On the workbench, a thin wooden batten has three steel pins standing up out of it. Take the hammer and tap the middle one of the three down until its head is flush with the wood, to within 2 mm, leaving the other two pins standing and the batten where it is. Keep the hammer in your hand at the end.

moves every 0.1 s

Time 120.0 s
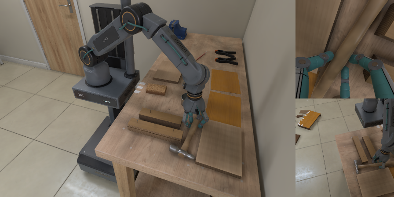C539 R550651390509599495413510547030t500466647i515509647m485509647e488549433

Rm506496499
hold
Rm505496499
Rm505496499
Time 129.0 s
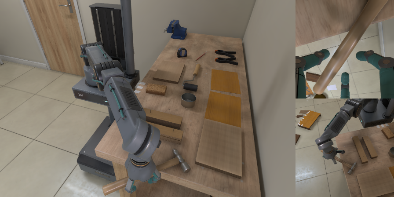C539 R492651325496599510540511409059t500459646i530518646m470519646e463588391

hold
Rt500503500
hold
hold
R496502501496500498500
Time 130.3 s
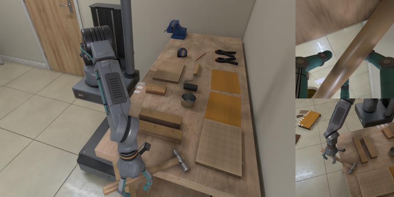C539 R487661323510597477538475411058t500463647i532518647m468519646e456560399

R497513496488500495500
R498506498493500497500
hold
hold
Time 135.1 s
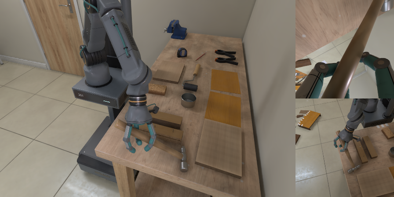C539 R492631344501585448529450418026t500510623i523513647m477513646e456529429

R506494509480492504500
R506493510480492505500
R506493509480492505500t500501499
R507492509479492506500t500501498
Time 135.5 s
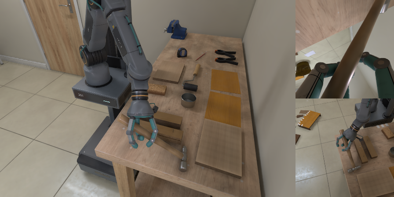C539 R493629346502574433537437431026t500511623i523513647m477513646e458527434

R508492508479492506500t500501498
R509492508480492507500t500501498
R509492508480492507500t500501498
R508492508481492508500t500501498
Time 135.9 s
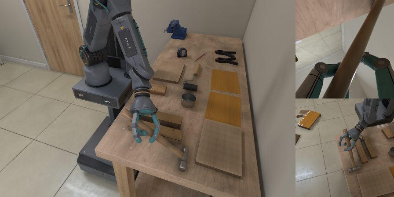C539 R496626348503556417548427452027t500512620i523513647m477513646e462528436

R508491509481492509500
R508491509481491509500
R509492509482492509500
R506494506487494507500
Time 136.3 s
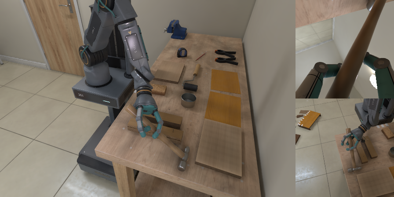C539 R499623351507538408559424473027t500512620i523513647m477513646e467531436

hold
hold
R499499501
hold
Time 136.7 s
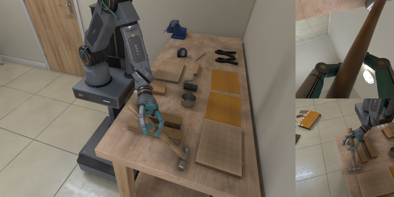C539 R500623352508533406563425479027t500512619i523513647m477513646e469532436

hold
R500498498505505498500
R501496495510510495500
R502494494514514493500
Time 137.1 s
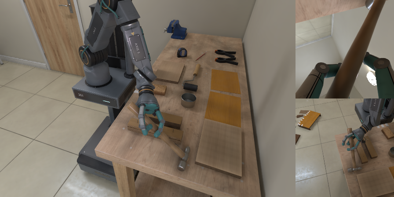C539 R500622351503538407559425472028t500512619i523513647m477513646e468531436

R502494494516516492500
R500493495517516491500
R499492495517516490500
R497491496517516490500
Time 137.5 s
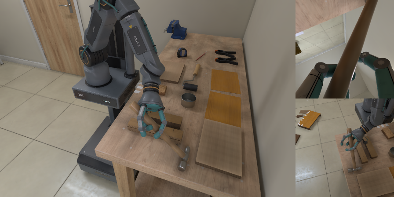C539 R499621349492554416545427449027t500512619i523513647m477513646e466529438

R496491497517516490500
R494490499517515490500
R494490500517514490500
R495492500513510493500
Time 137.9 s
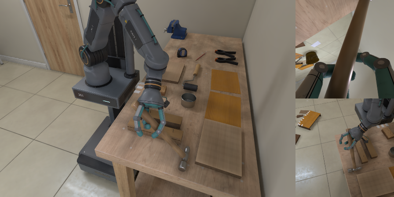C539 R498618349486569429528434431028t500512619i523513647m477513646e463527438

hold
hold
R499499501
hold
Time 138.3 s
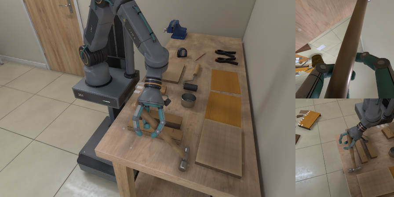C539 R497618349485572432524437427027t500512619i523513647m477513646e463527438

hold
R499502501495497502500
R499504502490494504500
R500505503486491506500
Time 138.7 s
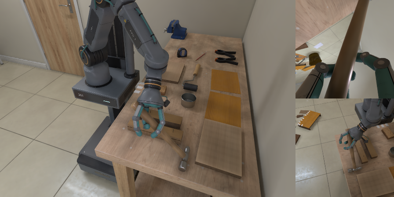C539 R497619349485568428528433431028t500512619i523513647m477513646e463527438

R502505503484490506500
R503504503483489506500
R504504503483489505500
R505503504483489505500
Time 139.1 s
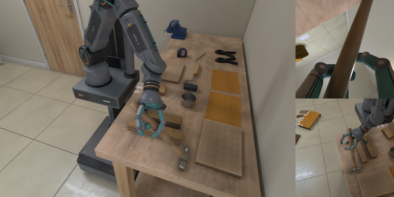C539 R498620349490553416540425448028t500512619i523513647m477513646e466528439

R506503504484488505500
R507502504484488505500
R508502504484487506500
R508501504485487506500
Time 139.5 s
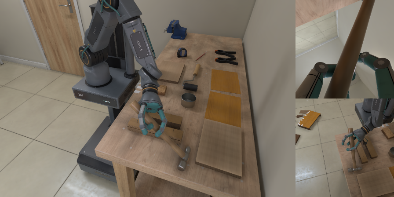C539 R501620350499537407550420468027t500512619i523513647m477513646e469531438

R508501504486487505500
R506500504490490504500
hold
hold
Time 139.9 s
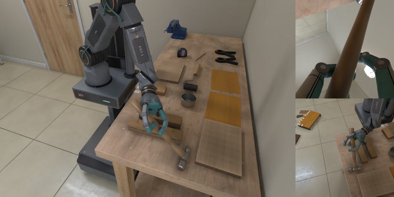C539 R503620351507528404556420481027t500512619i523513647m477513646e471533436

hold
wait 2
Rt500504492i489494500m510494501
Rt500507490
Rt500508489m510495500
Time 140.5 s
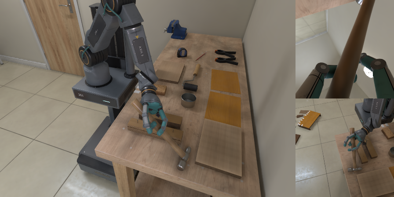C539 R503620351508527404557420482023t500514616i519511647m481511647e472534436

R499499500t500506495i495497499
Rt500503502m506497498
Rt500499510m506497498
Rt500493516m505497498
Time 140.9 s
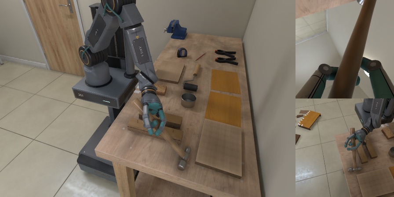C539 R503621351507527404557420482014t500519615i512507647m490506646e472534436

Rt500488518m502498499
Rt500486517m498500501
Rt500496506m496502501
Rt500503499
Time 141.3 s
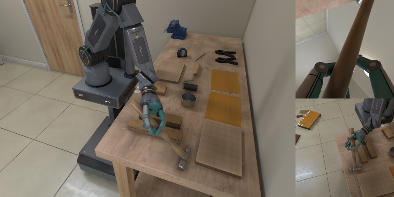C539 R503620351508527404557420482005t500507633i512507646m491504646e472534436

Rt500506495
Rt500507492
Rt500504494
R500500500501499498500t500501496
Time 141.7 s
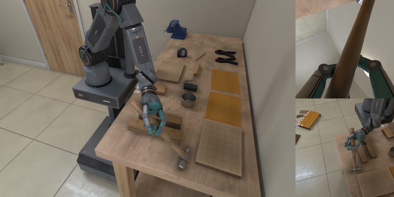C539 R503620351508527404557420482011t500513628i512507646m489506646e472534436

R501501500504497496500t500497499
R501501500506495493500t500495500
R501501500506495490500t500495500
R500501500506496489500t500497498
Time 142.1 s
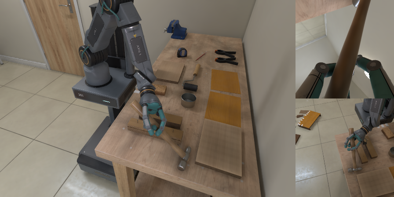C539 R504621351513530406553417480008t500509626i512507646m488506646e469532435

R500500499505497487500t500502495
R500498499505499487500t500506493
R500497498504500487500m500500501
R500496499503501489500t500505495m500501501
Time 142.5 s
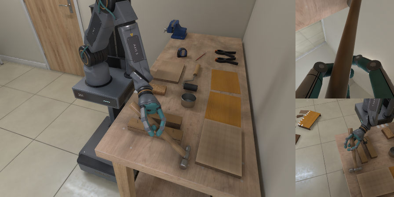C539 R504621350519533407541412477009t500510623i512507646m488507646e467531435

R499497500501501492500m499501501
hold
hold
Rm500499500
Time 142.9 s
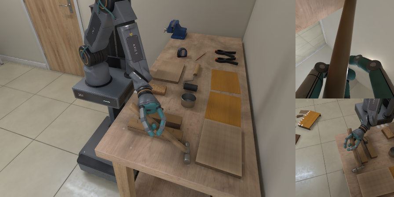C539 R504621350520532407535410476011t500513620i512507646m488508647e466531435

hold
hold
R499499503500502497500
R499499506499505495500
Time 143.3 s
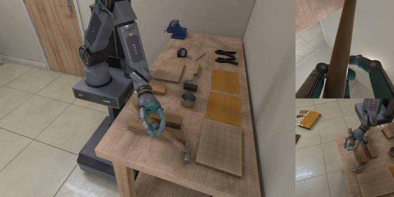C539 R504621350520532407535409476011t500513620i512507646m488507647e466531435

R498499508498507493500
R497498508497508492500
R495493505499509492500
R492488502502509492500
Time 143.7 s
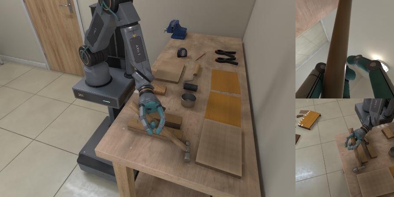C539 R504621352514529405526407476011t500513620i512507646m488507647e469532436

R493487500
Rm500500499
hold
hold
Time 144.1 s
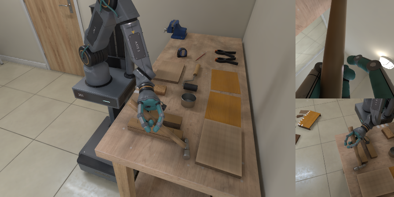C539 R502618352510530405522406472010t500512620i512507646m489507646e468530438

Rm499499499
R499497501500500497500m498499500
Rm497499501
hold
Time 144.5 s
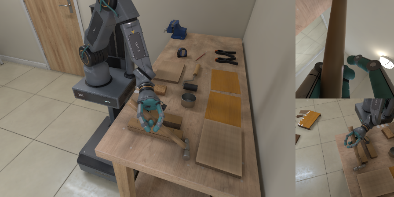C539 R502618352510530405521406472010t500512621i512507646m488507646e468530438

hold
R496488494505505497500
R493478488511509495500
R490474485515512494500
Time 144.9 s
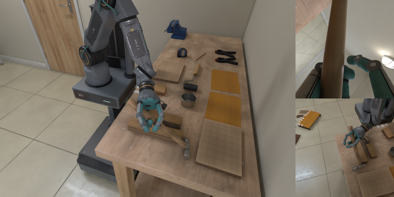C539 R501616351507534406519407468011t500511621i512507646m487507647e466528439

R489477486518513493500
R489483488519512493500
R490487489520510493500
R490490491521508492500
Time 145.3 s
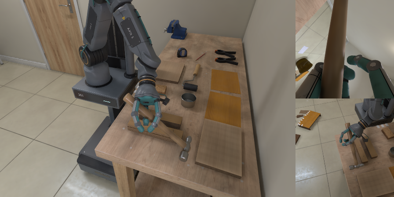C539 R498611347497549413510413451011t500512620i512507646m487506647e460524442

R490492491521507492500
R491493493521507492500
R492493495521507492500
R493493498521507492500
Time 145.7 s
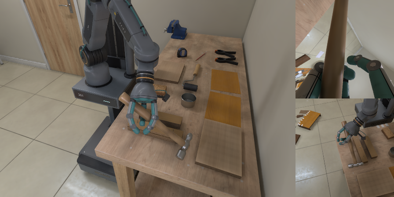C539 R494609344493569428499428431011t500512621i512507646m486506647e456523440

R493493500522506492500
R493493502522506491500
R493493503522505491500
R492493503522505491500
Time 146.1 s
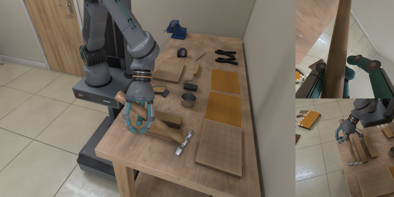C539 R492608344494584446489446417011t500512621i512507646m486506647e453524437

R492493504522504491500m504501500
R491494503522503490500m505502500
R490494503522502490500m506502499
R488496502522501489500m505500499
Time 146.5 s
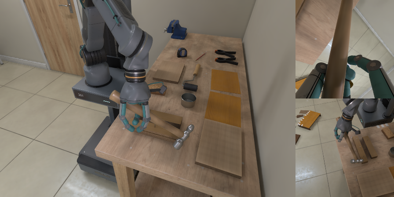C539 R489607346499595467481468407009t500512621i512507646m491508647e451526432

R486497502521499489500m501499499
R483499502520495488500m497497499
R481501503518492488500
R479503505517489487500
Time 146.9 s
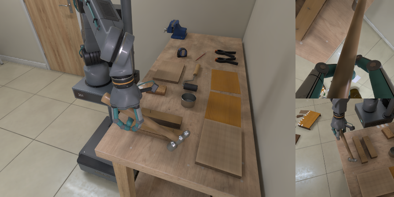C539 R485608347510599489483491402009t500512621i512507646m490506645e448529425

R479506507516487487500
R479508511515486486500i500498500m498502502
R477512512514487486500i500499500m497502503
R476517516514488485500m496503503
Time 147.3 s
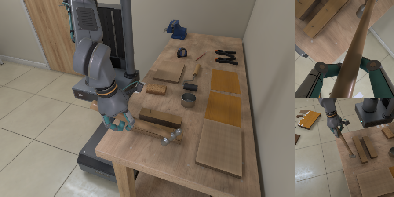C539 R479611350522597508496509400010t500512622i512507647m488507647e442532419

R475521520514489484500m498502502
R475526524514490482500m500500501
R476530527513492481500i500499500m502498499
R476534530512493480500
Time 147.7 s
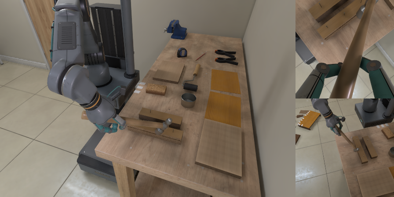C539 R472619357536590525510523403012t500512622i512507647m486509649e436535414

R478534531511494481500
R484525524508496485500
R491513514
hold
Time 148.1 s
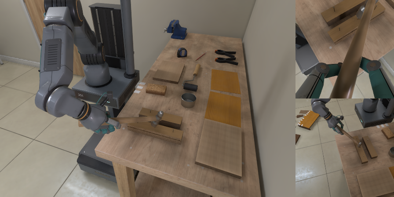C539 R467628365548580535519530407011t500512622i512507647m488507648e430537411

hold
hold
R499498501501500498500
hold
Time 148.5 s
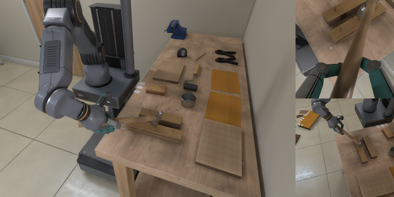C539 R467628365548580536519530407011t500512622i512507647m488507648e430538410

hold
hold
R500498502497499493500
R501499502493498489500
R501499502490498484500
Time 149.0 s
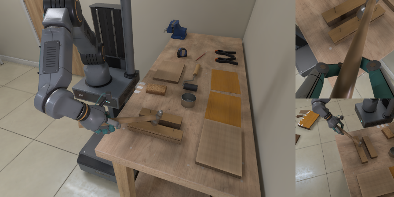C539 R467629366551579535521527406011t500512622i512507647m488507648e429537411

R502500502489498483500
R502500502488498482500
R502500502488497482500
R502500502488497482500
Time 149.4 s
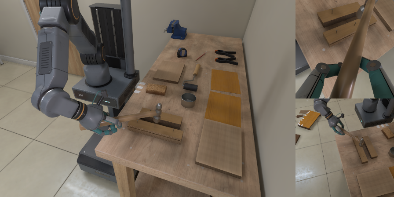C539 R468629366563573526527511404011t500512622i512507647m488507648e426536412

R502500502489498483500
R501500502492499487500
hold
Rm501499498
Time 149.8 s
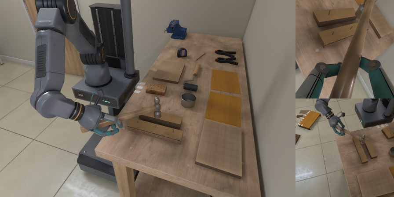C539 R469629366571567521530498405010t500512622i512507647m488507648e424536412

Rm501498497
Rm501498497
hold
Rm499500500
Rm497502503
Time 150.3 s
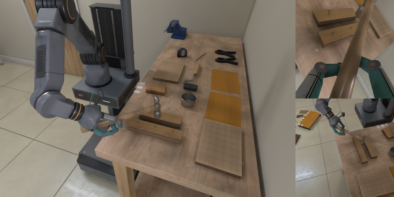C539 R469629366572566520530496405009t500511623i512507647m489506645e424536412

R500498501
R500498502
hold
hold
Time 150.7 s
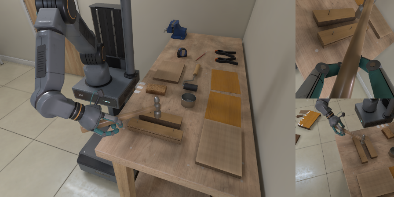C539 R470630366572566520530496405011t500512622i512506647m487508647e424535412

hold
hold
R507471503505501488500
R514449505509501480500
R514448504509501480500
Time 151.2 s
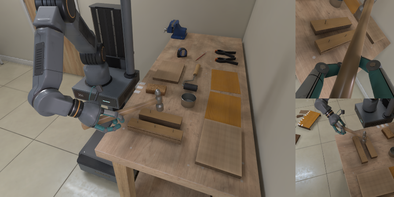C539 R472621367579557522529498404011t500512622i512507647m487508647e423535413

R506475502505501489500
R488540496496501512500
R470603491489500534500
R470584491491500528500
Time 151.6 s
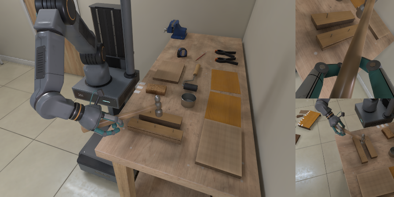C539 R470629366574564521528499404011t500512622i512507647m487508647e424536412

R484504496500500500500m503498499
R499438501506500479500m505497498
R506450504505500483500m506497497
R508487504501500495500
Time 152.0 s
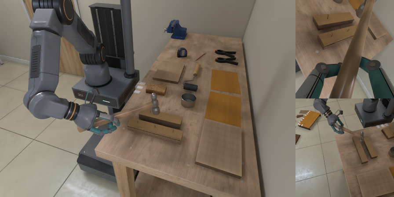C539 R468626365576562521528498404008t500512621i512506647m491505645e422536412

R506511503499500502500m502499499
Rm497501501
hold
hold
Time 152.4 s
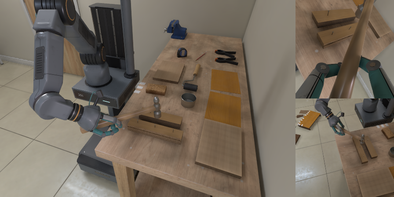C539 R469630366573565520528498404009t500512622i512506647m490506646e423536411

hold
R508472504503500490500
R515450506506500482500
R515449506506500482500
R506475503503500490500
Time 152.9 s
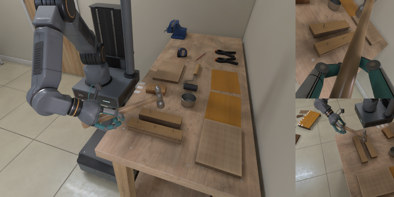C539 R472621367579557522528498404009t500512622i512506647m489506646e423534414

R488540497496500512500
R470603491489500534500
R471584492491500528500
R488503497500500500500i500501500m498501502
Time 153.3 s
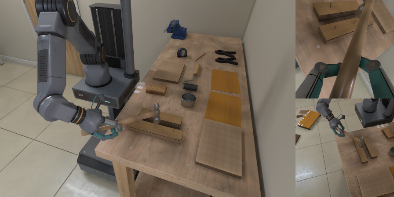C539 R467639365566572519529499404009t500512622i512506647m489506646e425538410

R506419503508501473500m497501502
R518409507509501469500m497501502
R520446508505500481500
R502528502497500508500m500499500
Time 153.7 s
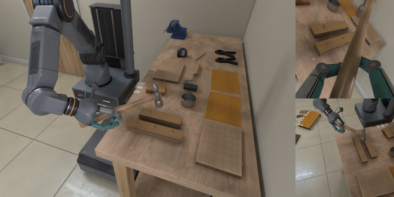C539 R471618366581555522527498404012t500512621i512507647m486508648e422534414

R481600495490499533500m502498498
R474584492491500527500
R487502496500500500500
R501436501506500479500m501500500
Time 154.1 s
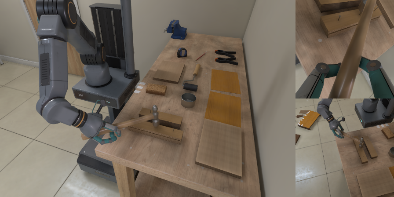C539 R467641365565574518529498404011t500513621i512507647m488506646e424538409

R507447504505500483500m500501501
R508485504502500494500m500502501
R504511502499500502500
hold
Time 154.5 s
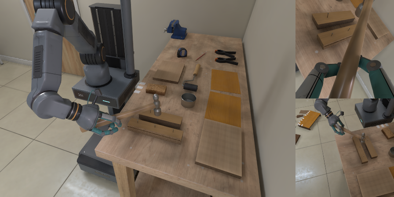C539 R469629365574564520528498404010t500511622i512507647m488508647e423536412

Rm500499500
hold
R499498501501500498500
hold
